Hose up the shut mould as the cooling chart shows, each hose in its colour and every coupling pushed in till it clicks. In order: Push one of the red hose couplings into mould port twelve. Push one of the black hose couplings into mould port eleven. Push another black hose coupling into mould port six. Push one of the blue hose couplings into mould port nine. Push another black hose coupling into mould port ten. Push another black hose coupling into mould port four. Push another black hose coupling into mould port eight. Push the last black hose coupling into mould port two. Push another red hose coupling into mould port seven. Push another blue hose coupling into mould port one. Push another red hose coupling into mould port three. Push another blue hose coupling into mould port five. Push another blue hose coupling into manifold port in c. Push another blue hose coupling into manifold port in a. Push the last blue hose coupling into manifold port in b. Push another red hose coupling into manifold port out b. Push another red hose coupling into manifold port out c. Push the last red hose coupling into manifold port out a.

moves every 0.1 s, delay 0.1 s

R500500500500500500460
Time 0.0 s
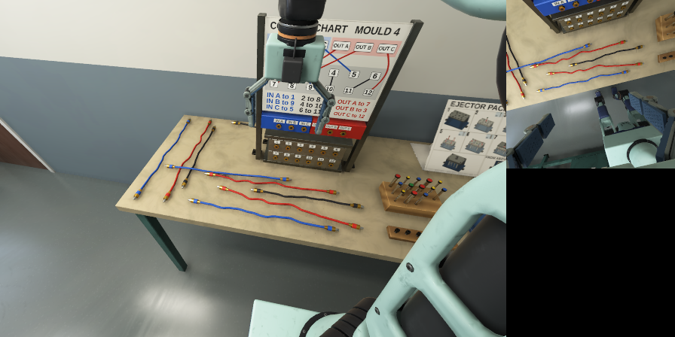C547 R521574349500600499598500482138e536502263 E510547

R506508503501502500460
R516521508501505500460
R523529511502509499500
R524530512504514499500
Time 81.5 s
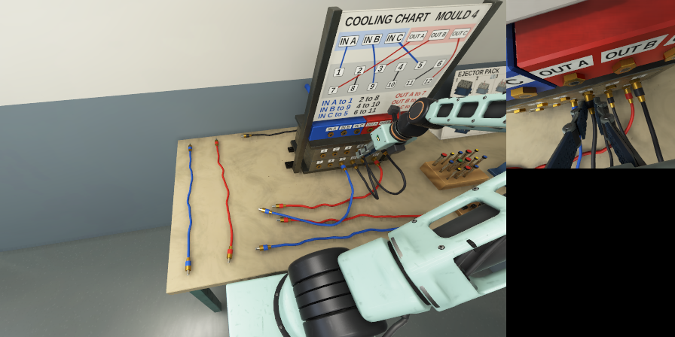C550 R605642384494592540599499517015e597532284 E491550

R497497517505500500500
R498498511503500500500
R499499505501500500500
R500500499499500500500
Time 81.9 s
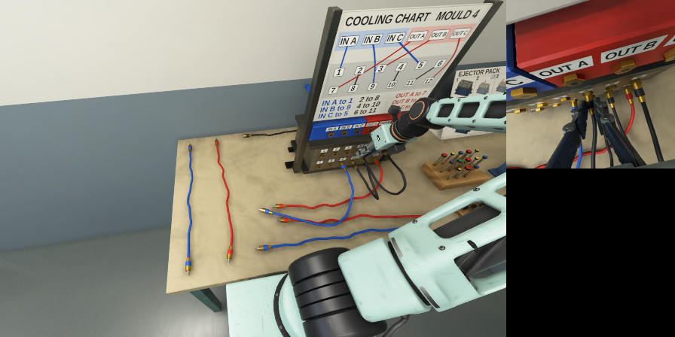C550 R605642383493592540599500517015e597532283 E491550

R500500497
hold
hold
R500500499500500500500
hold
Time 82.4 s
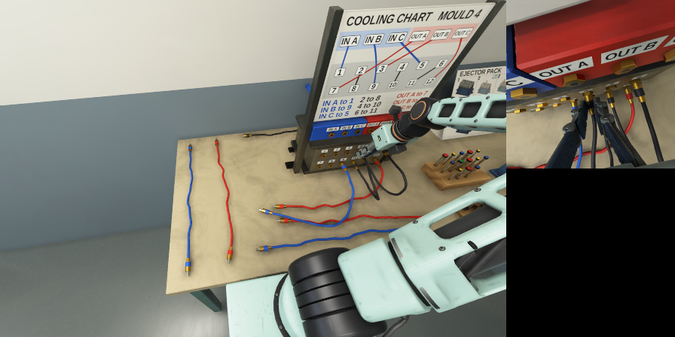C550 R605642382493592539599500517015e597531281 E491550

hold
hold
R500500500
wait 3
R500500500500500500510
hold
hold
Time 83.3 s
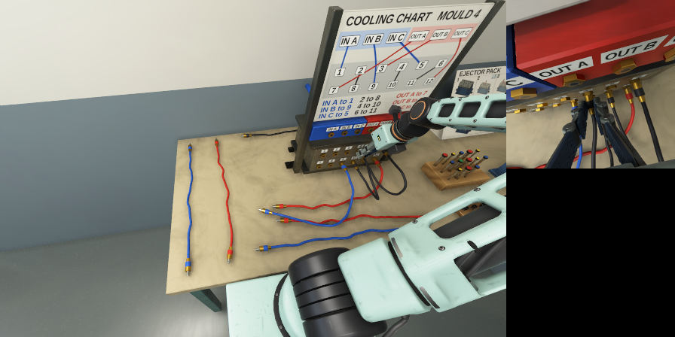C550 R605642383493592539599500517017e597531282 E491550

hold
R500499499
R500492491499500500500
R499481479
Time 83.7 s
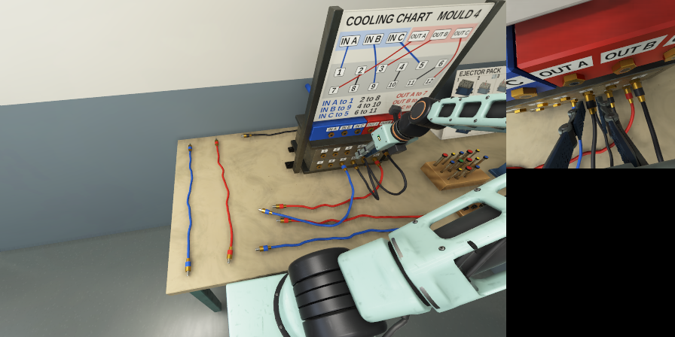C550 R605642382493592539599500517025e597531281 E491550

R487476473499498500500
R471478473499495500500
R458485479497491500500
R452491483496487499505
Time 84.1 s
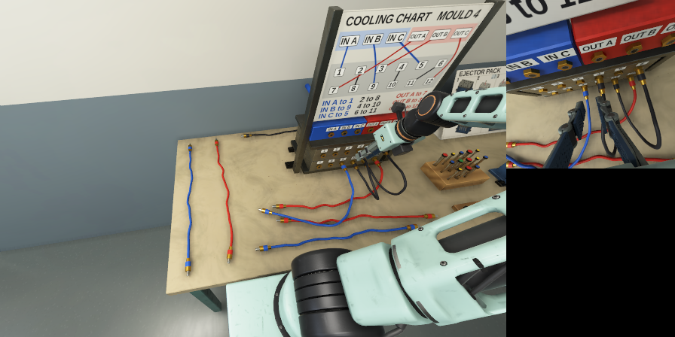C550 R597633371492592538598500522025e591523272 E491550

R451496487495484499500e489491499
R451498488495483499500e493495502
R452498489495483499500e492495505
R451498488495482498500e491494507
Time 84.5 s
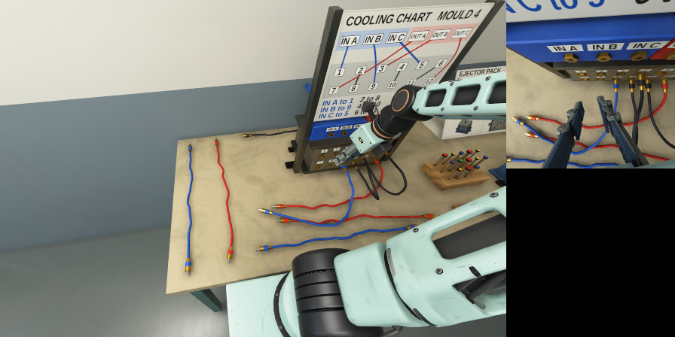C550 R576631365487595529590500544030e584517271 E491550

R451498489495482497500e490494509
R451498489495482497500
R451498491496483498500
R451498493496483498500
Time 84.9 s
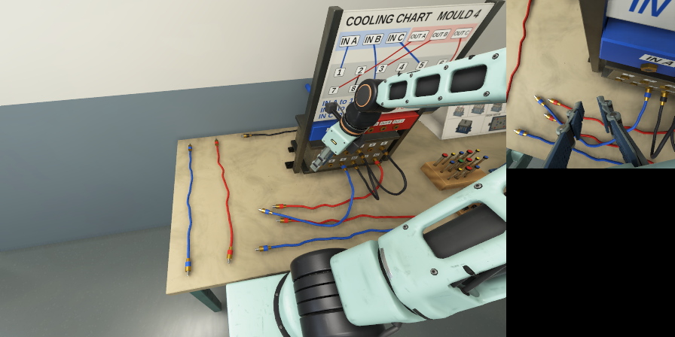C550 R554629361485597518575499566030e579514275 E491550

R451498499496483497500
R452498507497483496500
R455498516497483496500
R458498524497482497500
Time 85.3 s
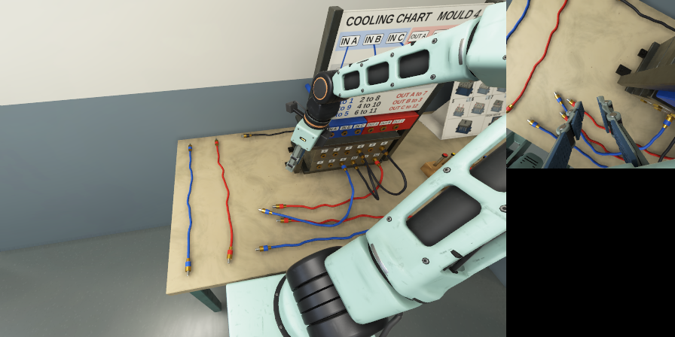C550 R533629362487599509556499583030e573513285 E491550

R462499531498482496500e495520549
R467499535498483496500
R469499538499483496500
R471499540499483495500
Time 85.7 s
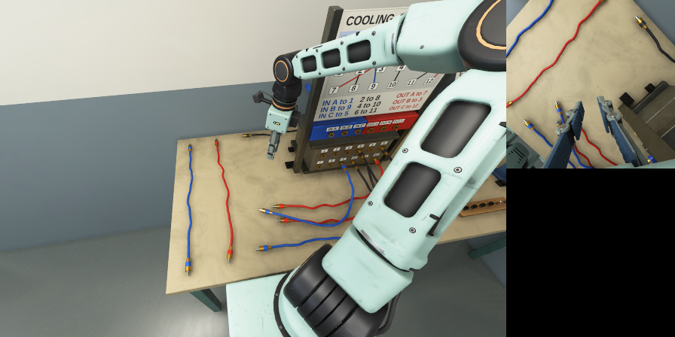C550 R518628375492600502532501595030e570521306 E491550

R471499541500483495500
R471499541501483495500
R472499540501483495500
R472499540501483495500e469529535
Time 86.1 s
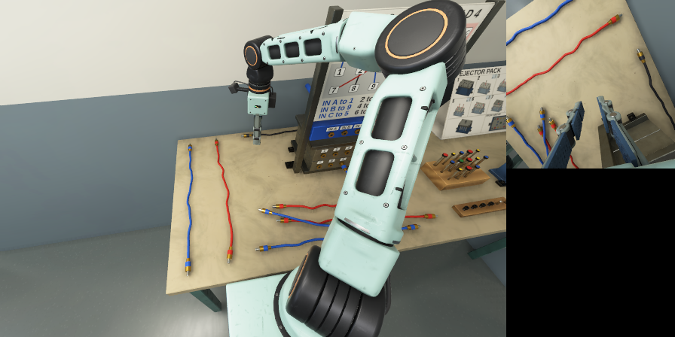C550 R505627393500600499506501600030e559532325 E491550

R472499541501484496500
R471499542502486497500
R473499537502490497500
R478499532502495498500
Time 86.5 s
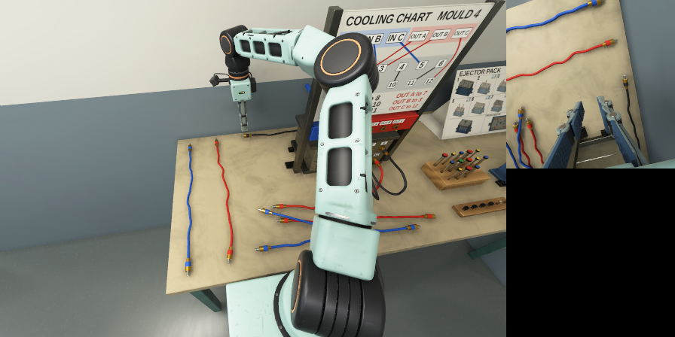C550 R493627411506600500483501599030e543545340 E491550

R487499521
R495499509
hold
hold
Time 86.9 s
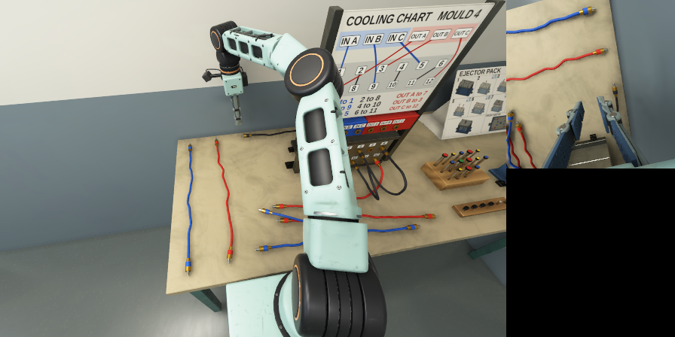C550 R488627418507600501481501598030e531552345 E491550

hold
R500500500500499500500 B501497500
B502489501
B503481501
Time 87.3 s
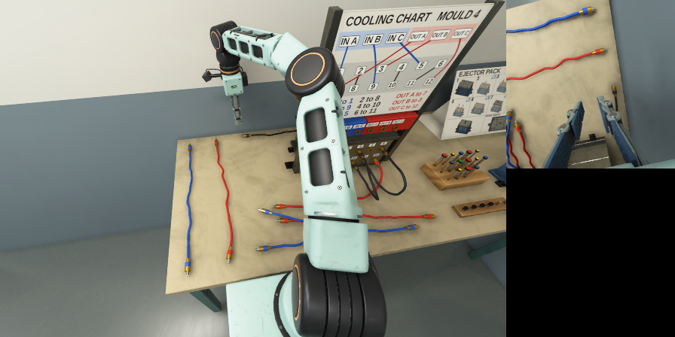C550 R488627418507600501480500598030e532552344 E491550

B503476501
B503477501
B503482501
B502491501
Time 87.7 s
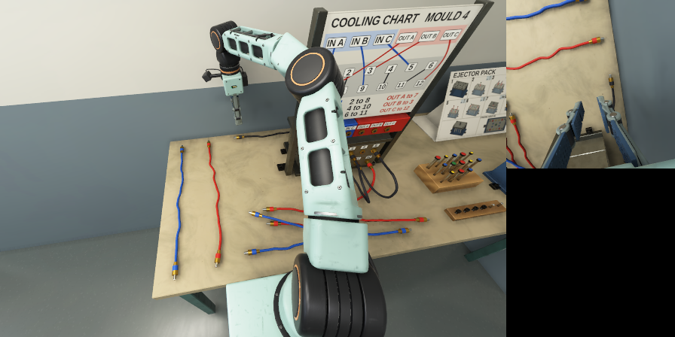C550 R488627418507600501480500598030e531552344 E491550

hold
hold
hold
hold
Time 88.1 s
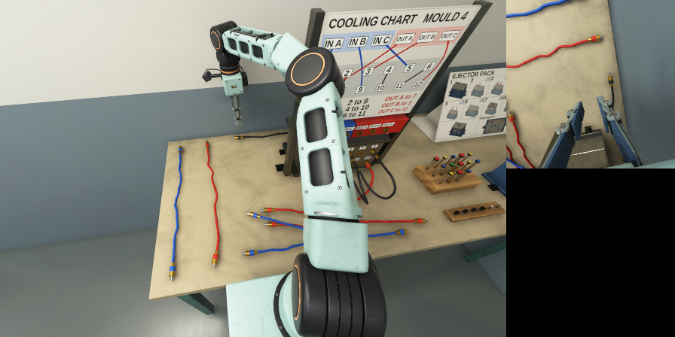C550 R488627418507600501480500598030e532552344 E491550

hold
hold
R499511509501500500500
R497523519501501501500
R495534526502501501500
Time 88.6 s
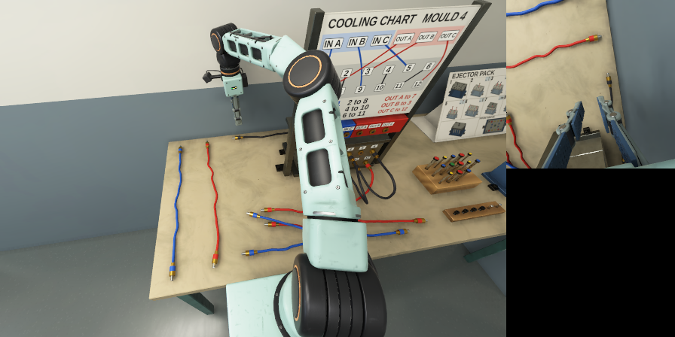C550 R487630421507600502480499598030e531554345 E491550

R495537529503501501500
R496538527504502502500
R496539524504502502500
R498533517
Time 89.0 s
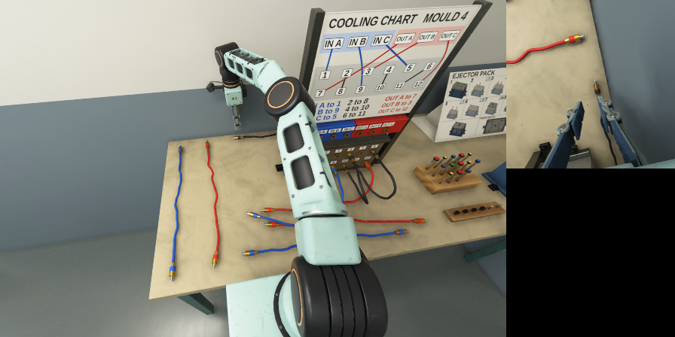C550 R486646432504600505482496598030e523568350 E491550

R498526508502500500500
R499515504502500500500
hold
hold
